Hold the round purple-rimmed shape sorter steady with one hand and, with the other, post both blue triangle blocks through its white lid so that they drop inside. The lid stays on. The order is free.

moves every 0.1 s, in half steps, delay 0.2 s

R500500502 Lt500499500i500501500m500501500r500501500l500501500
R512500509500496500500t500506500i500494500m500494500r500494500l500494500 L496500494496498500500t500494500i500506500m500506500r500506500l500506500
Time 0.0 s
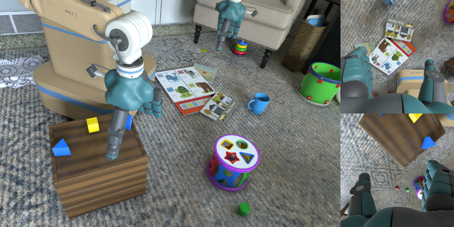C542 R483613362500600500537500593156t500404681i543593684m514593684r486593684l457593684e411534402 L577613522500600500463500407156t500597680i543407683m514407683r486407683l457407683e503541560

R529500520498488498500t500511500i500489500m500489500r500489500l500489500 L491500481488494497500t500488500i500512500m500512500r500512500l500512500
R552500533496478498500t500511500i500489500m500489500r500489500l500489500 L486500467480490497500t500488500i500512500m500512500r500512500l500512500
R570498544496470498500t500510499i500489500m500489500r500489500l500489500 L480498455474488497500t500489500i500511500m500511500r500511500l500511500
R581498550496466498500t500509499i500489500m500489500r500489500l500489500 L479496447472486499500t500490499i500511500m500511500r500511500l500511500
R583500553496466496500t500510499i500489499m500489499r500489499l500489499 L479498447470486498500t500490499i500511500m500511500r500511500l500511500
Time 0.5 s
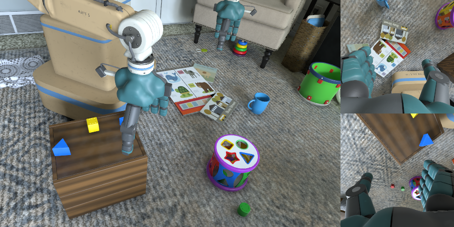C542 R489613365501600499529501596145t500412681i543583684m514583684r486583684l457583684e416536404 L575612518501600492467493406144t500587681i543417684m514417684r486417684l457417684e500542561

R583500553496466496500t500510499i500490499m500490499r500490499l500490499 L479498445470486498500t500490500i500511500m500511500r500511500l500511500
R581498552494466496500t500510500i500489500m500489500r500489500l500489500 L477498447470486500500t500489500i500511500m500511500r500511500l500511500
R581498552494466498500t500511500i500488500m500488500r500488500l500488500 L479496445468486500500t500489500i500511500m500511500r500511500l500511500
R581500550494466498500t500511500i500488500m500488500r500488500l500488500 L481496447468486500500t500489500i500511500m500511500r500511500l500511500
R583500551494466498500t500511500i500488500m500488500r500488500l500488500 L479500447468486502500t500489500i500511500m500511500r500511500l500511500
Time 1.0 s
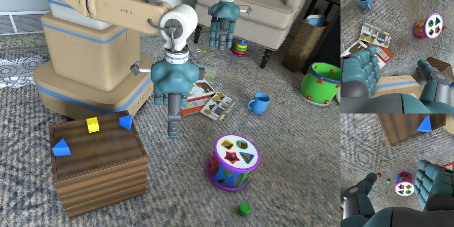C542 R511613379504600496497504600116t500426681i543568683m514568683r486568683l457568683e433540414 L569611502505594467479469407115t500574681i543433684m514433684r486433684l457433684e492546563

R581498552494466498500t500511500i500488500m500488500r500488500l500488500 L477498445468488502500t500489500i500511500m500511500r500511500l500511500
R581498552494466496500t500511500i500488500m500488500r500488500l500488500 L477498447470488504500t500489500i500511500m500511500r500511500l500511500
R581498552494466496500t500511500i500488500m500488500r500488500l500488500 L479498447470488504500t500489500i500512500m500512500r500512500l500512500
R581498550494466498500t500511500i500488500m500488500r500488500l500488500 L479500447468488504500t500489500i500512500m500512500r500512500l500512500
R581498550494466498500t500511500i500488500m500488500r500488500l500488500 L479498445468490504500t500489500i500512500m500512500r500512500l500512500
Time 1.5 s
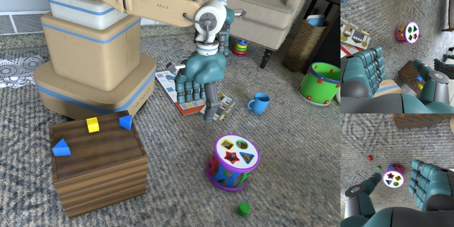C542 R534613392507599493465509593084t500439681i543550684m514550684r486550684l457550684e451538425 L564610487508582443491443418085t500560681i543449684m514449684r486449684l457449684e484549563

R581498552494466498500t500512500i500488500m500488500r500488500l500488500 L477500447468490506500t500489500i500513500m500513500r500513500l500513500
R579498552492466498500t500512500i500495500m500495500r500495500l500495500 L479498445468490506500t500488500i500513500m500513500r500513500l500513500
R574498548492470498500t500512500i500495500m500495500r500495500l500495500 L481500451472492506500t500488500i500512500m500512500r500512500l500512500
R560498539494474498500t500508500i500499500m500499500r500499500l500499500 L482498459476494505500t500487500i500506500m500506500r500506500l500506500
R545498528496480498500t500505498i500496499m500496499r500496499l500496499 L486500469482494503500t500487500i500504500m500504500r500504500l500504500
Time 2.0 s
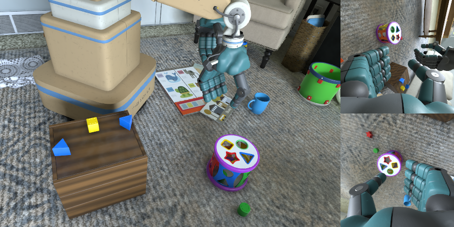C542 R558613406511599490435515575052t500455681i543533684m514533684r486533684l457533684e471529433 L558609470512560421503420440049t500544681i543469684m514469684r486469684l457469684e479550560

R531498522498486500500t500503500i500499500m500499500r500499500l500499500 L489500479488496503500t500497499i500503499m500503499r500503499l500503499
R517498513498492500500t500502500 L493502488492498502500t500491497i500505498m500505498r500505498l500505498
Rt500509498i500497499m500497499r500497499l500497499 Lt500495500i500501500m500501500r500501500l500501500
Rt500502500i500501500m500501500r500501500l500501500 Lt500493499i500501500m500501500r500501500l500501500
Rt500504500i500499500m500499500r500499500l500499500 Lt500489497i500503499m500503499r500503499l500503499
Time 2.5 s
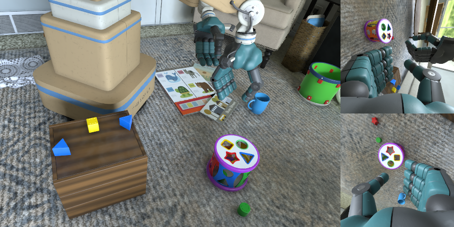C542 R569613412513599488425517564044t500462680i543531683m514531683r486531683l457531683e485516437 L555608463513550414507413451030t500533680i543476683m514476683r486476683l457476683e477550557

Rt500507499i500497500m500497500r500497500l500497500 Lt500501500i500499500m500499500r500499500l500499500
Rt500501500i500501500m500501500r500501500l500501500 Lt500501501
Li500497501m500497501r500497501l500497501
Lt500501501
L498502500
hold
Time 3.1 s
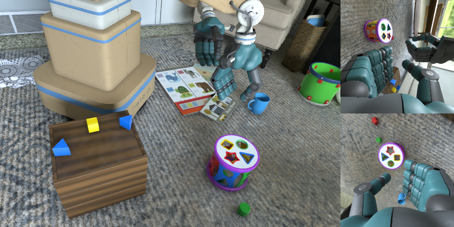C542 R568613412513599489425517564038t500467680i543531683m514531683r486531683l457531683e485517437 L555608463513550414507413451027t500529680i543475683m514475683r486475683l457475683e477550557

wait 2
R496504504e506496498 L498506500
R494516504e506510498 L498516502e508514498
R494532504e502532498 L496532502500500502500e506528498
R494544502e502546496 L498544502e508540498
R496554502500500500500e508546496 L498554500e510544499
R498550500e506548496 L500552500e508544498
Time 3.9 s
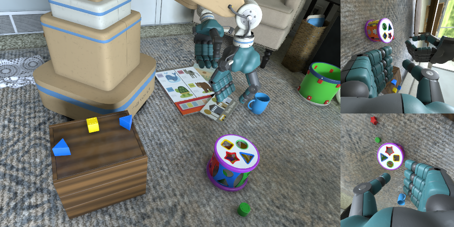C542 R568615412513599489425517564039t500466680i543531683m514531683r486531683l457531683e484521437 L555611463513550414507413451028t500529680i543475683m514475683r486475683l457475683e477553557

R498546500e504552496 L498548502e506544498
R496540500500500500500e498556496 L498540502e504544500
R496542502e500554496 L498542500e506544498
R498540502e500554496 L500540500e506544498
R498542502e502552496 L500542500500500500500e506544498
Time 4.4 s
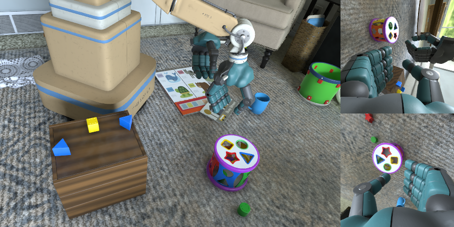C542 R568629413512599489425517564039t500466680i543531683m514531683r486531683l457531683e483537437 L555624464512550414508413451028t500529680i543475683m514475683r486475683l457475683e477565558

R498540500e502552496 L498542500e506544498
R498538500e500552496 L500540500e504544500
R500538500e502552496 L500540500e504544500
R500538500e502552496 L500540500e504544500
R500536500e500554496 L502536500e504546500
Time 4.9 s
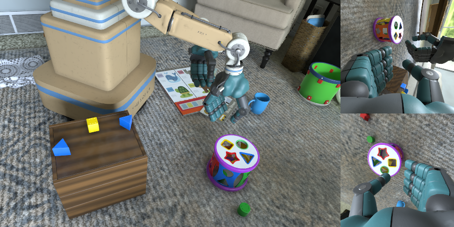C542 R567640413512599489425516564039t500466680i543531683m514531683r486531683l457531683e481554436 L554635463512550414508414450028t500529680i543475683m514475683r486475683l457475683e477578558

R500528500500500498500e498556496 L502528500500500498500e502546500
R502514500e500540496 L502516500e502532500
L502504498
R502496500
hold
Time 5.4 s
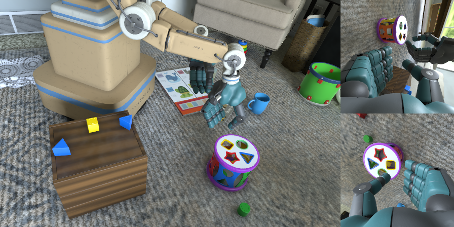C542 R568649412513599489425517564039t500466680i543531683m514531683r486531683l457531683e479569436 L555644464513551415508414450028t500529680i543475683m514475683r486475683l457475683e476589558

L498504502
hold
L502504496500502500500
L511506485500508500500
L519506475500512500500
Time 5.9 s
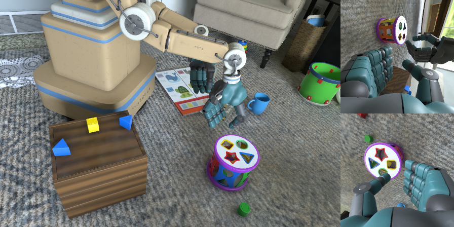C542 R568648412513599489425517564039t500466680i543531683m514531683r486531683l457531683e479569435 L555644463513550414508414450028t500529680i543475683m514475683r486475683l457475683e476589558

L524508469500514500500
L522508469500514498500
L517506477500512498500
L511504487500508500500
hold
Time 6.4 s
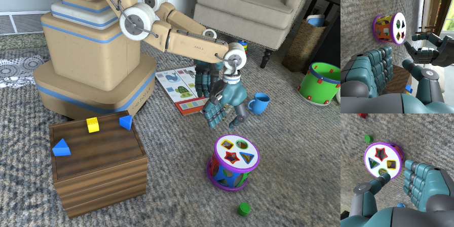C542 R568648412513599489425517564039t500466680i543531683m514531683r486531683l457531683e479569436 L560646457504550413502413450028t500529680i543475683m514475683r486475683l457475683e489587554

hold
hold
hold
R498504502 L498504500
R496520502e508512498 L496518500e506514498
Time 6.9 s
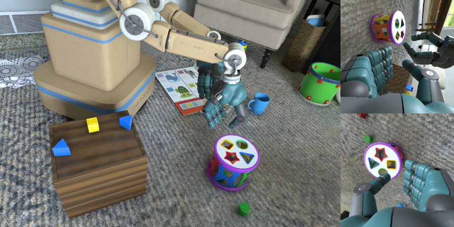C542 R568648412513599489425517564039t500466680i543531683m514531683r486531683l457531683e479569436 L561646455501550413500413450028t500529680i543475683m514475683r486475683l457475683e493585552

R496538502e506536498 L496538502e506534498
R494554502500500502500e506550496 L496554502500500502500e506546500
R498556500e508550496 L498554502e510546499
R500546500e506548496 L500546500500500500500e508546498
R500540500e504550496 L500542500e506546500
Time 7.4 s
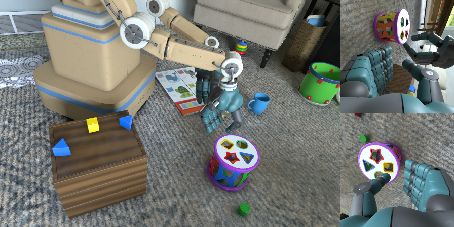C542 R567656413512599489425516564039t500466680i543531683m514531683r486531683l457531683e479576436 L560653455500550413501413450028t500529680i543475683m514475683r486475683l457475683e493591552

R502532500e504550494 L502534498e504546500
R502522498500500498500e502552494 L502522498500500498500e500548502
R504504498e504528494 L504506498e502528502
R502496498 L502498500
hold
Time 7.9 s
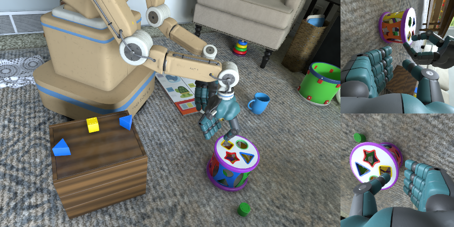C542 R568666412513599489425517564039t500466680i543531683m514531683r486531683l457531683e478591435 L561664455500550414501414450028t500529680i543475683m514475683r486475683l457475683e493604553

hold
hold
R500512494
R503522490498498500500
R501532490
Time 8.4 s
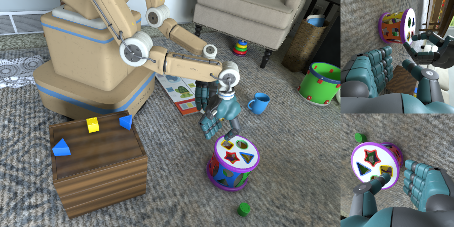C542 R568666412513599489425517564039t500466680i543531683m514531683r486531683l457531683e478592434 L561663455501550413500413450028t500529680i543475683m514475683r486475683l457475683e493605553

R500536496
R498536498
R500530502
R500522502
R498516502
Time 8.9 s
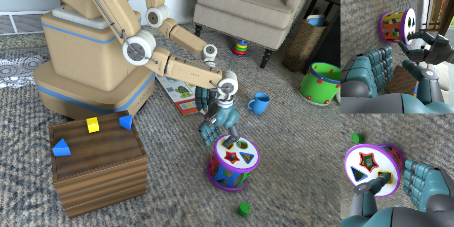C542 R569674410513599488425517564039t500466680i543531683m514531683r486531683l457531683e481590434 L561663455501550414500414450028t500529680i543475683m514475683r486475683l457475683e493605553

R492510506
R483504511
R477500517
R473500523
R471502524 L500500500
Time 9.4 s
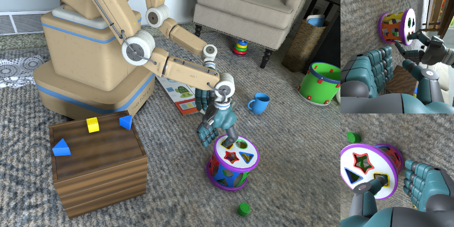C542 R567677412513598488425517564040t500466680i543531683m514531683r486531683l457531683e480591435 L561663455501550413501413450028t500529680i543475683m514475683r486475683l457475683e493605553

R471502524t500500501
R473500523
R473500523
R471502524
R471502524500500500500
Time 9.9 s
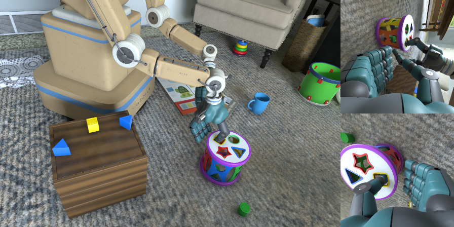C542 R560677418513598488425518564041t500465681i543531683m514531683r486531683l457531683e471597440 L561663455501550413500413450028t500529680i543475683m514475683r486475683l457475683e493605553

R471502522
R473502525
R471502524t500502499
R471502524
R473502523
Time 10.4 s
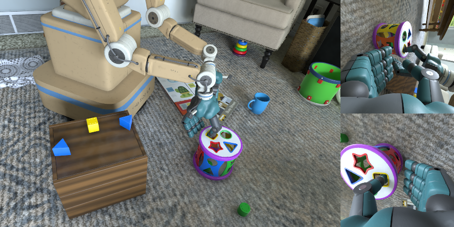C542 R552677424514598488425518563041t500464681i543531683m514531683r486531683l457531683e463601446 L561663455501550413500413450028t500529680i543475683m514475683r486475683l457475683e493605553

R473502521
R477500519
R483500515
R494496506
R502490498
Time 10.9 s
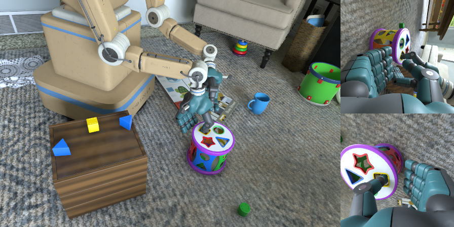C542 R545677430514598488425518563040t500465680i543531683m514531683r486531683l457531683e456604452 L561663455501550413500413450028t500529680i543475683m514475683r486475683l457475683e493605553

R504478496
R502466498
R500456500
R500452500t500499500
R500468500
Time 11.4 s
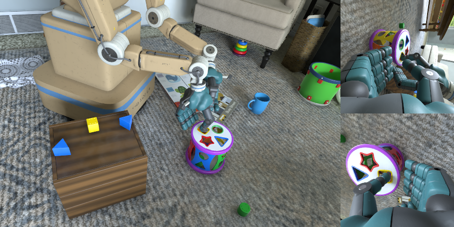C542 R545671430514598488425518563040t500466680i543531683m514531683r486531683l457531683e455604453 L561663455501550413500413450028t500529680i543475683m514475683r486475683l457475683e493605553

hold
hold
hold
R494480492502498502500t500497500i500503500m500503500r500503500l500503500
R491458477
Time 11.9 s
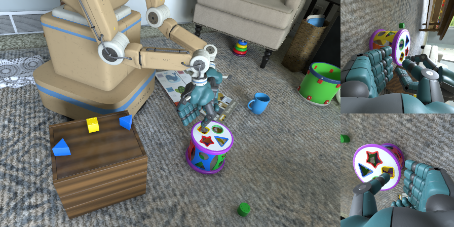C542 R545666430513598489425518563040t500465680i543531683m514531683r486531683l457531683e455604454 L561663455501550413501413450028t500529680i543475683m514475683r486475683l457475683e493605553

R494442454504496504500
R494440432506494508500
R484446417505494510500
R469456412505496510500
R448466419505498510500
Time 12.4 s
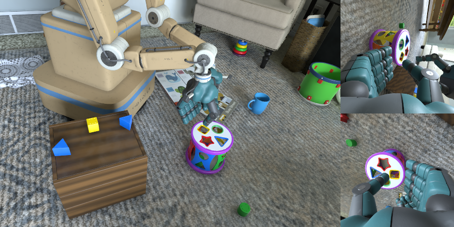C542 R544653419510599492422513561046t500463680i543534683m514534683r486534683l457534683e457603443 L561663455501550413501413450028t500529680i543475683m514475683r486475683l457475683e493605553

R432472428503500510500
R419476440503500510500
R413480447503502510500
R408482453501504510500
R406484457501506510500
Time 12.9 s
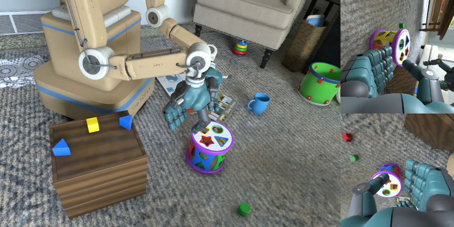C542 R527644400501600496421503561046t500463680i543534683m514534683r486534683l457534683e449600419 L561663455501550413500413450028t500529680i543475683m514475683r486475683l457475683e493605553

R406484463501508510500
R404484467501510512500
R402486469501514512500
R402488469501516512500
R401488471499516512500
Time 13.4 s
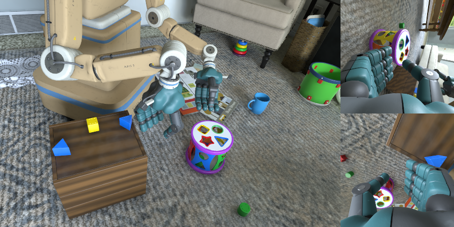C542 R504640390493600497424497565046t500463680i543534683m514534683r486534683l457534683e429593402 L561663455500550413500413450028t500529680i543475683m514475683r486475683l457475683e493605553

R399488473499518510500
R399488475501522510500
R399490475501524512500
R401490475501526512500 L500502500
R399490477501526510500
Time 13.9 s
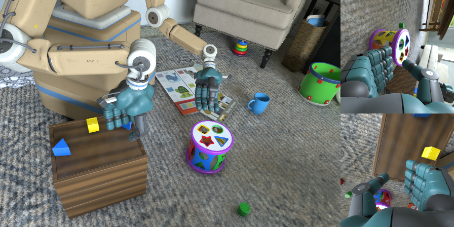C542 R477636383484599499437490577046t500463680i543534683m514534683r486534683l457534683e405576387 L561663455500550413500413450028t500529680i543475683m514475683r486475683l457475683e493605553

R399492477499528510500
R399494475499530510500
R399494473501530512500
R401496471501530512500
R415498473502528508500
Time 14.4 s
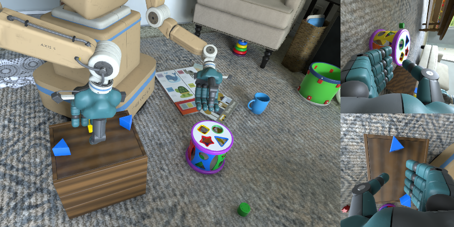C542 R450634377475597504459485590046t500463680i543534683m514534683r486534683l457534683e389542375 L561663455500550413500413450028t500529680i543475683m514475683r486475683l457475683e493605553

R431500476500524506500
R451502481500516506500
R467502486500510506500
R482502493
R492500498500502502500
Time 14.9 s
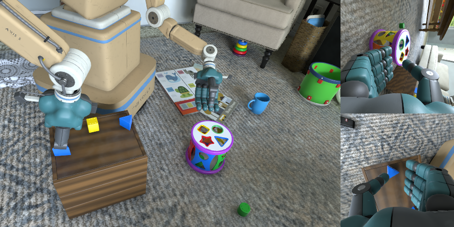C542 R429634370469594512483482597046t500463680i543534683m514534683r486534683l457534683e393512370 L561663455501550414500414450028t500529680i543475683m514475683r486475683l457475683e493605553

hold
hold
hold
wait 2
R498500504
hold
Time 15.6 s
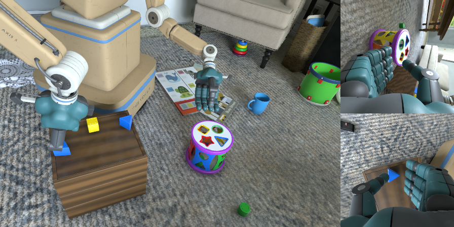C542 R428634369468594512485482597046t500463680i543534683m514534683r486534683l457534683e393512370 L561663455501550414500414450028t500529680i543475683m514475683r486475683l457475683e493605553

hold
hold
R500508494500500498500 L500508492
R499516488498500496500 L501518484
R497522490495500486500 L503524476
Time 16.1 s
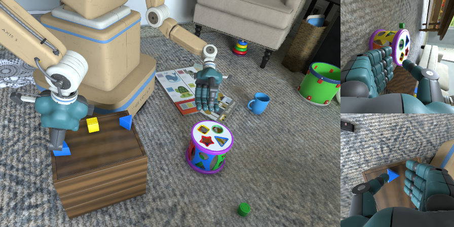C542 R427634370468594512485482597046t500463680i543534683m514534683r486534683l457534683e393512370 L561663455501550414500414450028t500529680i543475683m514475683r486475683l457475683e493605553

R496522494489500477500 L503528474
R494522500487498473500 L503528474
R496522502490498471500 L503530474
R498520504491498474500 L503528472
R500518504493500478500 L504524470500500498500
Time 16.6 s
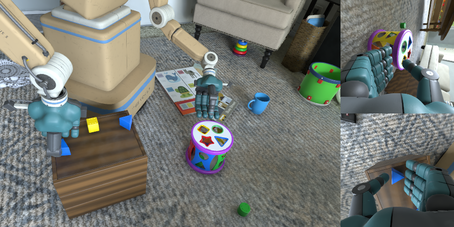C542 R427640368484599505482492598046t500463680i543534683m514534683r486534683l457534683e396505370 L562670448500550413500413450028t500529680i543475683m514475683r486475683l457475683e498603547

R498514504495500484500 L501520474
R498510502497500490500t500502500i500498500m500498500r500498500l500498500 L501514480
R500506498t500505500i500496500m500496500r500496500l500496500 L501512486
R502502494498500498500i500496500m500496500r500496500l500496500 L501506490
R502500496t500505500i500496500m500496500r500496500l500496500 L500504496
